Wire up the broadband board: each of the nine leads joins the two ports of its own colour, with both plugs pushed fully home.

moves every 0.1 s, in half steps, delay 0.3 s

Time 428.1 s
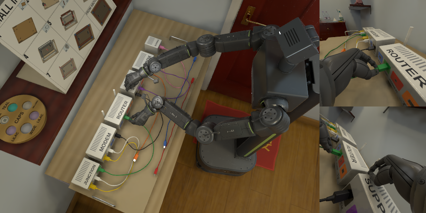C565 R461819425458588478422452460000t514543598i521545604m506537555r492534550l482534545e566772466 L465832386438575522538504592000t514469604i516452605m505462555r491466550l482466545e560791351

R530444492512500495500i497508502m500501506 L520452493500506500500t500503500i498491500m500499501
R532454492514500495500m500500505 L519458491502512500500i499498500m500500501
R526470496i498503500m500500504 L514476493t500499500i500502500r500499501l501500501
Rr500500502l500500502 Li501503500m500500501
R508496500 Lr500499501
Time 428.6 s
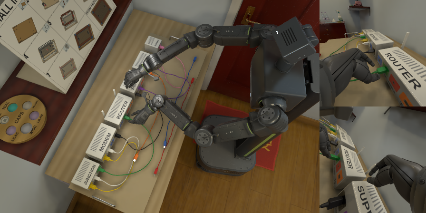C565 R463809425460590483421457458002t512528605i514549605m506537560r492534553l482533548e565763475 L467826386438575525541504591015t513479605i512440605m505464562r492467554l482468549e560791345

hold
Rr500500501 Li500501500
L504498500
R512494497504500500500 L506494498500504500500
R518488499508502500500 L510488495500512502500
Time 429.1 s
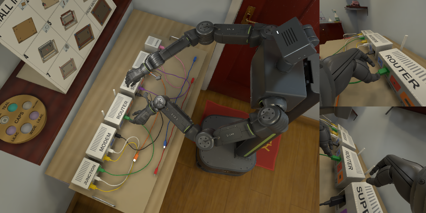C565 R465808425460591485420458457003t512528605i513551605m506537562r492534555l482533550e565762477 L467825385439575527543503590013t513479605i513442605m505464562r492466555l482467550e560791343

R531482512514502499500 L512482495500524502500
R544476529518502497500 L512478493500536502500
R551476547520502495500 L510474493502544500500
R554480561520502495500 L512474495502548500500
R552486567518502495500 L516476501502550500500
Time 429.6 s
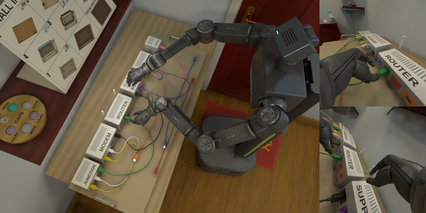C565 R468805427461592491420461455003t513528605i513551605m506537562r492534555l482533550e567762482 L469822385442574533553503585013t513479605i513443605m505464562r492466555l482467550e562792337

R552490571516502495500 L522480507502552500500e506480436
R552494571514500495500 L531480512502552500500e506476440
R550494573512500497500 L539482520504552500500e507476444
R548496569512500497500 L550482527504550500500
R546498565510500497500e537482550 L558486535504550498500
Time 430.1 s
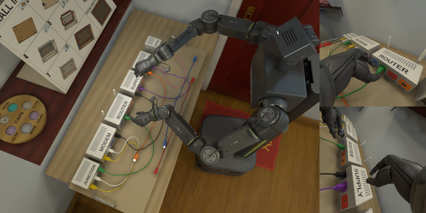C565 R479803441464593503418470452003t513528605i513551605m506537562r492534555l482533550e573759496 L473818386458574552579502561013t513479605i513443605m505464562r492466555l482467550e564789323

R541498558508500498500 L569488542502550498500
R537498550506500498500 L577490548502552500500
R530498540 L587492557502552500500
R526500535 L596494564504552500500
R517500523 L606500570504550498500
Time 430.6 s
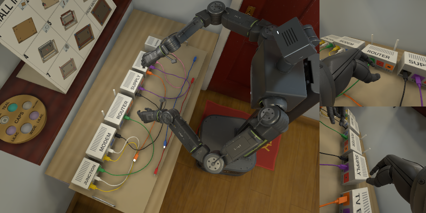C565 R488802454465593510417474450003t513528605i513551605m506537562r492534555l482533550e582756507 L485815394479573565596501529013t513479605i513443605m505464562r492466555l482467550e566785314

R511500511 L613504576502550498500e500492494
L617510577502548498500e496496502
L617512579502546498500
L619516579502542498500
L619518581502540498500
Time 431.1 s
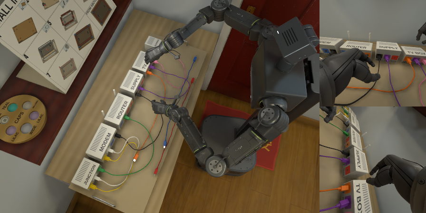C565 R491802459465593510417475450003t513528605i513551605m506537562r492534555l482533550e585755510 L507815408504572569600501494013t513479605i513443605m505464562r492466555l482467550e567783311

L619520581502538500500
L617520581502536500500
L611520574502530500500
L600520566502524498500e502530542
L585518555e506530538
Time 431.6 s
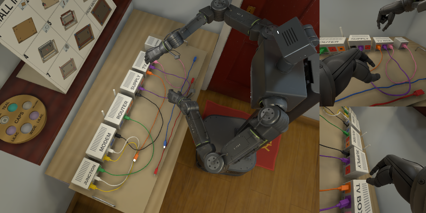C565 R491802459465593510417475450003t513528605i513551605m506537562r492534555l482533550e585755510 L532819425523571566594500466013t513479605i513443605m505464562r492466555l482467550e567788316

L567514544
L544508527
L525504515500502500500
hold
hold
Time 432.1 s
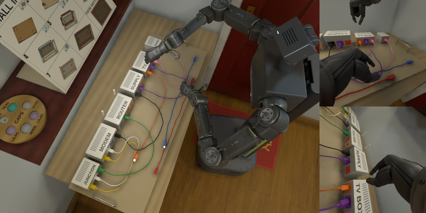C565 R491802459465593510417475450003t513528605i513551605m506537562r492534555l482533550e585755510 L548823436531571564590500457013t513479605i513443605m505464562r492466555l482467550e569794323

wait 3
R502498500 L502498498
R502498502 L504496496
hold
L504498498
hold
hold
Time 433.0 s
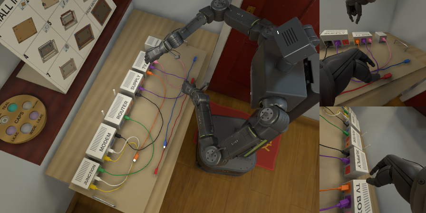C565 R491802459465593510417475450003t513528605i513551605m506537562r492534555l482533550e585755510 L550823437531571564590500456013t513479605i513443605m505464562r492466555l482467550e569795324

L509514514500498500500
L518530529500496500500
L525548545500492500500
L527558552500490502500
L527562552
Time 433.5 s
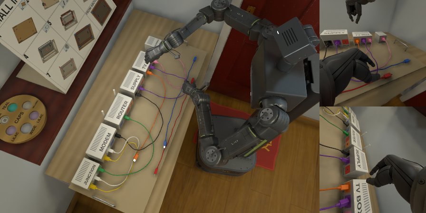C565 R491802459465593510417475450003t513528605i513551605m506537562r492534555l482533550e585755510 L551825438531571564590500457013t513479605i513443605m505464562r492466555l482467550e571797326

L525558547500494500500
L518548535
L513536523
L509522512
hold
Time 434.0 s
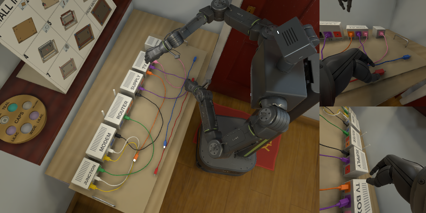C565 R491802459465593510417475450003t513528605i513551605m506537562r492534555l482533550e585755510 L555837449528571565592500461013t513479605i513443605m505464562r492466555l482467550e578806336

hold
Lt500497500i500503500
Lt500495500i500505500
Lt500495500
Lt500495500i500505500
Lt500495500i500505500
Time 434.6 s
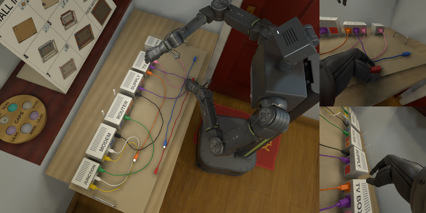C565 R491802459465593510417475450003t513528605i513551605m506537562r492534555l482533550e585755510 L556840450527571565592500462011t513477605i513444605m505464562r492466555l482467550e580807338

Lt500498500i500502500
Lt500494498i501507498m500500499l500500499
Lt501488496i502512496m500500497r500500498l500500498
Lt501486495i502514495
Lm500500497r500500498l501500498
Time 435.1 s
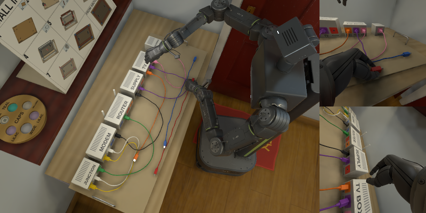C565 R491802459465593510417475450003t513528605i513551605m506537562r492534555l482533550e585755510 L556839450527571565592500462004t513473605i513449606m505464562r492466555l482467550e580807338

L502496500t501487496m500500497r500500498l501500498
L502482500r500500498
L500464498m500500497r500500498l500500498e484490499
L500450498500498500500e482488497
L502440498502494496500m500500497r500500498l500500498e486490499
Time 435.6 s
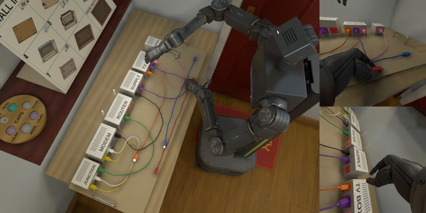C565 R491802459465593510417475450003t513528605i513551605m506537562r492534555l482533550e585755510 L556839450527571565592500462002t512471604i513450605m506463558r492466553l483467547e580807338

L502440498505486490500e498498502
L504442498507478484500e510508507
L504440498509470479500m500499498r500499498l500499499e519514513
L504438498511468477500
L502438496509468477500
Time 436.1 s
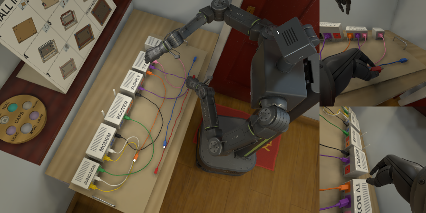C565 R491802459465593510417475450003t513528605i513551605m506537562r492534555l482533550e585755510 L556829450526569568594497466002t512471604i513450605m506463554r492466550l482467545e578806338

L502444496509472481500
L502460496505482488500r500499499l500499499
hold
hold
hold
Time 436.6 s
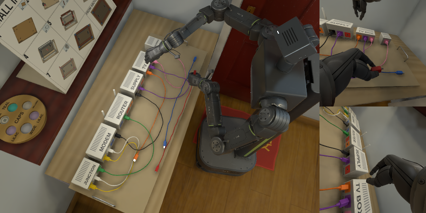C565 R491802459465593510417475450003t513528605i513551605m506537562r492534555l482533550e585755510 L556816450521561577598484486003t512471604i513450605m506462553r492465548l482466544e582809342

hold
R494502500 L480494495504492494500t502484494i503516494r499499499
R484506503 L453492491505482488500t503476490i505523489m500500501r499499500
R472512504 L429490484509472481500t503474488i505526487
R466518506500502500500 L413488481509466477500t503474488e487494511
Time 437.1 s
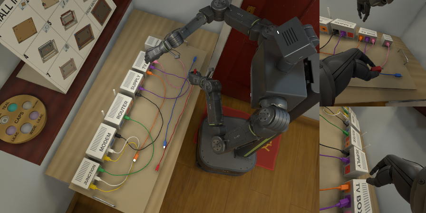C565 R491802459465593510417475450003t513528605i513551605m506537562r492534555l482533550e585755510 L556815450520560578598482488003t512471604i513450605m506462553r492465548l482465543e583809342

R462524506 L409490477511464475500m500500499r500500499e485492513
R460532506 L409490477510462473500e475486512
R462542506 L415494479510462473500e468482508
R466550506 L419496479510460473500e462476504
R474554506502500500500 L423498479510460473500e462474504
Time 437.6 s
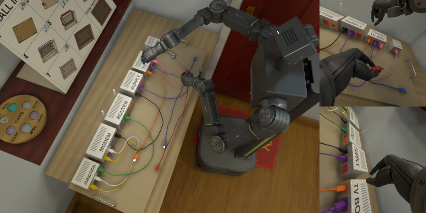C565 R484806461466593510417475450003t513528605i513551605m506537562r492534555l482533550e581757505 L540813447512553584595468507002t512470604i514450605m506462553r491464547l482465543e580808344

R482554503 L427500478510460473500e462474504
R490550501 L433504480511462475500e464474504
R494546500 L437506480511462475500e466474504
R498538498 L443510481510462473500e470476508
R500530500 L445510481512460473500e479484515
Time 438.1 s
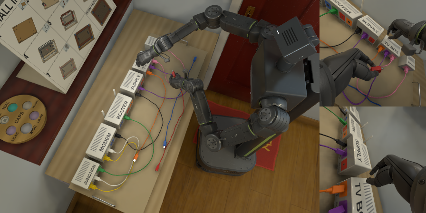C565 R478817462466593510417475450003t513528605i513551605m506537562r492534555l482533550e577761499 L523812444497545589581449528002t512470604i514450605m506462552r491464547l482465543e573803345

R502528500 L449514483512460473500
R500530500 L449520485510460473500
Rt504494501 L449524489510462473500
Rt505491502 L451526493510462473500
Rt506490503 L452530495510462473500t505474488
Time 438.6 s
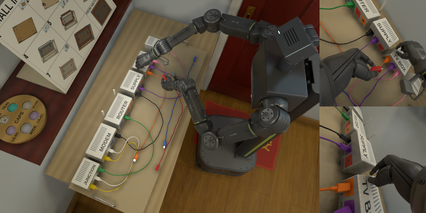C565 R477822462465593511417475450000t509534603i513551605m506537562r492534555l482533550e576763497 L510814440480540590560432543002t512470604i514450605m506462552r491464547l482465543e569800348

Rt507488504 L454530495510460473500
Rt508487504 L460532498510462473500
Rt509486504 L462534500509466475500
Rt510485505 L460540502507474482500e492486535
Rt511484505 L458548504503484488500e488482531
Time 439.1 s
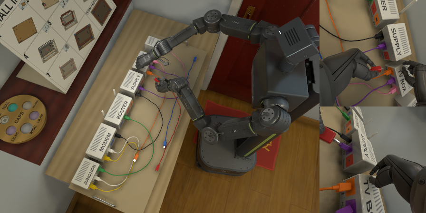C565 R477822462465593511417475450000t509534601i513551605m506537562r492534555l482533550e576764497 L500820438463538585533420550002t513470604i514450605m506462552r491464547l482465543e569800357

Rt511484505 L460548506502492494500e488482527
Rt512483504 L468544506
Rt513482504 L478528505
Rt513481504 L488516503
Rt514480504
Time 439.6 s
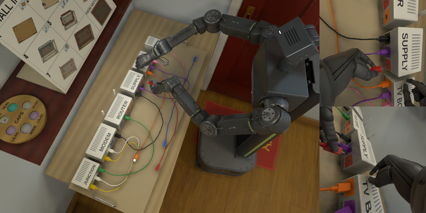C565 R477822462465593511417475450000t510533603i513551605m506537562r492534555l482533550e576763497 L492828439455539580516415550002t513470604i514450605m506462552r491464547l482465543e567797364

Rt514479504
hold
Rt515478503
Rt516477503
hold
Rt517476502 L496504500
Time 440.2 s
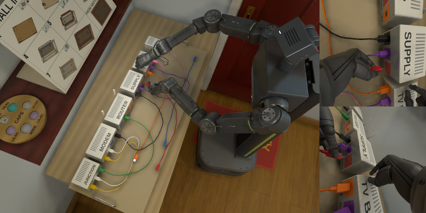C565 R477821462465593511417475450000t511532604i513551605m506537562r492534555l482533550e575763497 L490831440455539580516415551002t513470604i514450605m506462552r491464547l482465543e567796365

L494504500
Rt517475502
Rt517475502
Rt517474502
Rt517474503
hold
L498500502500500498500
Rt516475503 L494502504500502496500
R504526500 L490502507498502494500e480480507
L486502507496504492500e474472508
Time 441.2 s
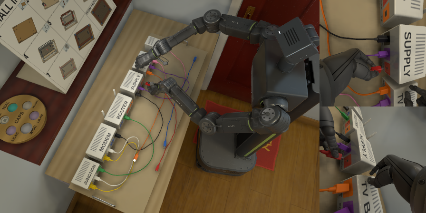C565 R476821462465593511417475450001t511530603i513551605m506537562r492534555l482533550e575763497 L490832440455539580516415551002t513470604i514450605m506462552r491464547l482465543e567796365

L486502505496504492500e474470508
Rt515475502 L488502503498502494500e480476505
L490502503e484480503
L490502503e486484503
R506524500t514475503 L490500503e486484503
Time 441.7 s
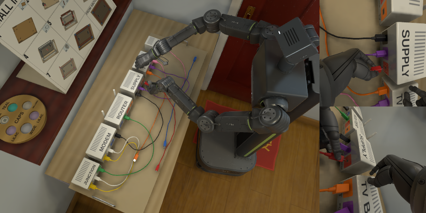C565 R476821462465593511417475450001t511530603i513551605m506537562r492534555l482533550e575763497 L488832441458543580513416552002t513470604i514450605m506462552r491464547l482465543e563791367

Rt514476503 L490500503e488484503
Le490488503
Rt513477503 L494500500
hold
Rt513478503
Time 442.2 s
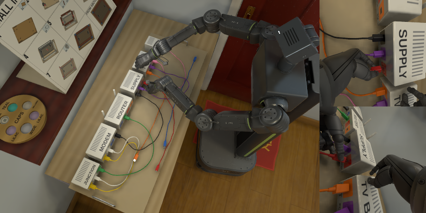C565 R476821462465593511417475450001t511530603i513551605m506537562r492534555l482533550e576763497 L487832442459543580512416552002t513470604i513450605m506462552r491464547l482465543e560788367

Rt513478504
Rt513479504
hold
L496502502500496498500
R504526502 L496500504498490494500e493486512
L494500504495488490500
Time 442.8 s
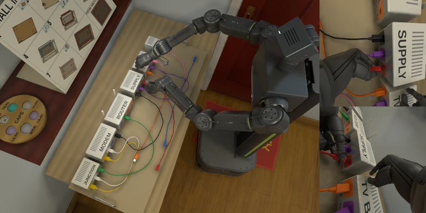C565 R477821462465593511417475450000t511531603i513551605m506537562r492534555l482533550e576763497 L486832442459543580512416552002t512470604i513450605m506462552r491464547l482465543e560788367

Rt512477503 L490500505495490488500e485470523
R502528500 L488500507495492488500e486466527
R502528500t512476503 L488498509495492488500t505474488e486462531
Rt512476503 L489498511495492488500e488462535
R502530502t512476503 L489496513495492488500e490460539
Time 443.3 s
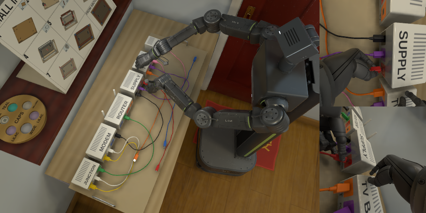C565 R477821462465593511417474450000t511532603i513551605m506537562r492534555l482533550e576763497 L486832442456548576504416555001t510470604i513450605m506462552r491464547l482465543e558784370

Rt512475503 L489496513e490466535
L489496513e492472529
hold
L491500511500500500500
L490500509
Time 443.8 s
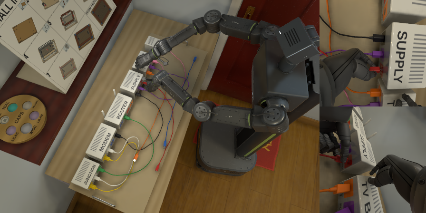C565 R477821462465593511417474450000t510531603i513551605m506537562r492534555l482533550e575763497 L485831443456553572495418557000t507468603i513449606m506462552r491464547l482465543e556778375

Rt513474502 L490500509500500500500
hold
Rt513474503
hold
L494500506t506486495i503518493
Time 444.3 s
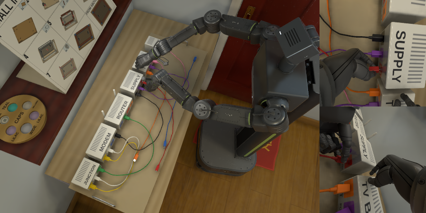C565 R477821462465593511417475450001t510531603i513551605m506537562r492534555l482533550e575763497 L484831443456554572494418558000t506467603i513448606m506462552r491464547l482465543e556777376

Rt513474503 L498502500t501498499i500503499
Rt514474503 L500504498500500500500t500501500i499500500
L500506496t500502500i499499500
L504504496500502502500t501502500i500499500e495506480
L514504495505506510500t501502500i500498500e495522454
Rt513475503 L523504491507512518500t501502500e502540434
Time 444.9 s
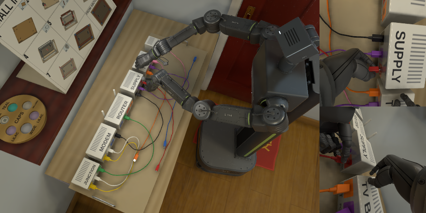C565 R477821462465593511417475450001t510530603i513551605m506537562r492534555l482533550e575763497 L484832443456554572495418558002t505469603i513446606m506462552r491464547l482465543e556777375

L529506488509516521500i500498499e510550423
L529506488509514519500t502503501i500500499m500501503r500500501l500501502e512544433
Rt513476503 L520504493507510514500t504503501i500501499m500501506r500502505l500501504
Lt505503502m500502506r500501504
Rt514476503 Li500501500
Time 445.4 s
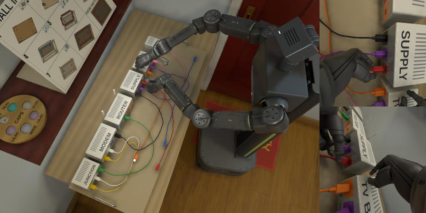C565 R477821462465593511417475450001t510530603i513551605m506537562r492534555l482533550e575763497 L489832441456546577508416554006t507472603i513444605m506463553r491464547l482466543e556784363

Lt503502501m500501503r500502503l501501503
Rt514477503 Lr500502503
Lt501497500m499499503r500500504l501500503
Rt514477504 L498506500t500494500i500504500
L498508500t500494500l500500501
R504530502t514478504 L498508500t500494500i500504500m500499501
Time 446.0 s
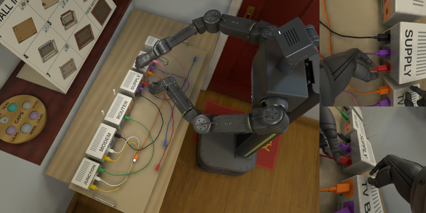C565 R477821462465593511417475450001t511531603i513551605m506537562r492534555l482533550e575763497 L490832441456543579512416552007t512475605i513445605m506465561r491467554l482467549e557786361

Lt500495500i500504500
Rt514477503 Lt500495499i500504500
Lt500495500i500505500
Rt514476503 Lt501494498i501505498
L496502502t502488496i502510496m500500498r500500498l500500498
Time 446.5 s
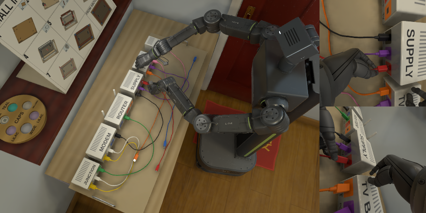C565 R477821462465593511417475450000t510531603i513551605m506537562r492534555l482533550e576763497 L490833441456543579511416552000t512468605i513450606m505463562r491466556l482467550e557786361

Rt514475503 L494498504t502481492i503517493m500500497l501500498
L492494506t502486495i502513496r500500498
R502532502 L490492507t502486495i502514496m500500497r500500498l501499498
R502534502t514474503 L488492507t503485494i503516494r500500498
R502536502 L486494507t503484494i503518493m500500497r500500498l500500498
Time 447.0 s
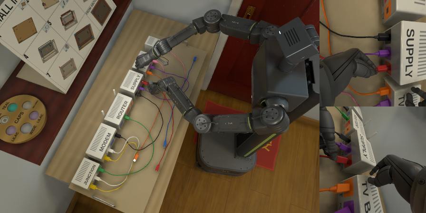C565 R477821462465593511417475450000t510531603i513551605m506537562r492534555l482533550e575763497 L490832441456543579511416552000t511465604i513451606m505463560r491466554l482467549e557786361

R502538502 L484498507r500500498l500500498
R502538502t514473502 L483500509m500500497r500500498
R502540502 L481500509r500500498l500500498
R500540502t515472503 L479500511t504488496i502514495m500500498r500500498
L477500511t504492497i502512496r500499498l500499499
